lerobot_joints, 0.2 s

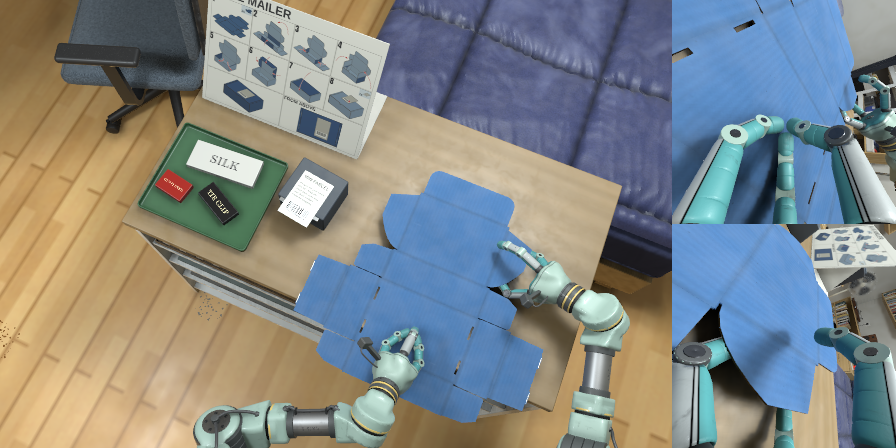R joints 41 34 -7 56 -112 76 150, 688 -348 775, 66 64 -40, 75 -48 46, 74, tips 0 -45 147, 39 23 147, -39 23 146. L joints 51 10 -82 107 25 -84 -91, 524 -132 759, 74 -44 -51, 44 -26 86, 7, tips 0 12 146, 11 -3 146, -10 -3 145. Torso joints 246. Base. Camera 321 33 2052, 34 -1 -94, -3 -100 0
{"right_j1.pos": 40.8, "right_j2.pos": 33.9, "right_j3.pos": -6.8, "right_j4.pos": 55.7, "right_j5.pos": -112.4, "right_j6.pos": 76.2, "right_j7.pos": 150.2, "right_grip.pos": 52, "right_thumb_x.pos": 0.0, "right_thumb_y.pos": -44.9, "right_thumb_z.pos": 147.0, "right_index_x.pos": 39.1, "right_index_y.pos": 22.5, "right_index_z.pos": 146.7, "right_middle_x.pos": -39.2, "right_middle_y.pos": 22.7, "right_middle_z.pos": 146.3, "left_j1.pos": 51.4, "left_j2.pos": 10.1, "left_j3.pos": -82.1, "left_j4.pos": 107.5, "left_j5.pos": 25.1, "left_j6.pos": -83.9, "left_j7.pos": -91.2, "left_grip.pos": 5, "left_thumb_x.pos": 0.0, "left_thumb_y.pos": 12.1, "left_thumb_z.pos": 146.4, "left_index_x.pos": 10.5, "left_index_y.pos": -2.7, "left_index_z.pos": 146.0, "left_middle_x.pos": -10.3, "left_middle_y.pos": -3.4, "left_middle_z.pos": 145.3, "t1.pos": 246.4, "forward.pos": 0.0, "left.pos": 0.0, "turn_left.pos": 0.0}

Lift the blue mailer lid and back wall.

{"right_j1.pos": 41.1, "right_j2.pos": 33.8, "right_j3.pos": -6.9, "right_j4.pos": 55.2, "right_j5.pos": -112.3, "right_j6.pos": 76.3, "right_j7.pos": 150.1, "right_grip.pos": 52, "right_thumb_x.pos": 0.0, "right_thumb_y.pos": -45.6, "right_thumb_z.pos": 147.2, "right_index_x.pos": 38.9, "right_index_y.pos": 22.2, "right_index_z.pos": 146.7, "right_middle_x.pos": -39.4, "right_middle_y.pos": 22.6, "right_middle_z.pos": 146.2, "left_j1.pos": 51.1, "left_j2.pos": 10.1, "left_j3.pos": -82.6, "left_j4.pos": 106.3, "left_j5.pos": 24.4, "left_j6.pos": -82.6, "left_j7.pos": -91.3, "left_grip.pos": 6, "left_thumb_x.pos": 0.0, "left_thumb_y.pos": 12.0, "left_thumb_z.pos": 146.4, "left_index_x.pos": 10.9, "left_index_y.pos": -6.7, "left_index_z.pos": 146.9, "left_middle_x.pos": -10.8, "left_middle_y.pos": -6.2, "left_middle_z.pos": 146.3, "t1.pos": 246.2, "forward.pos": 0.0, "left.pos": 0.0, "turn_left.pos": 0.0}
